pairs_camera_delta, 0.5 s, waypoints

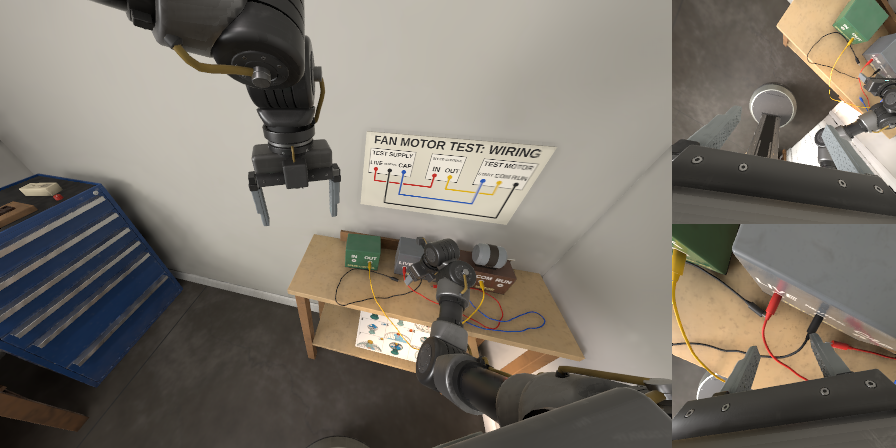R 298 200 832, -6 56 83, 91 -31 27, 68. L -64 -20 401, 0 76 65, 98 -14 17, 110. Camera 770, 0 -76 -65

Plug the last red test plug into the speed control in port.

R: position x=+59 y=+15 z=-8 rotation rx=+2.2 ry=-23.8 rz=-23.8 | L: position x=+0 y=+0 z=+0
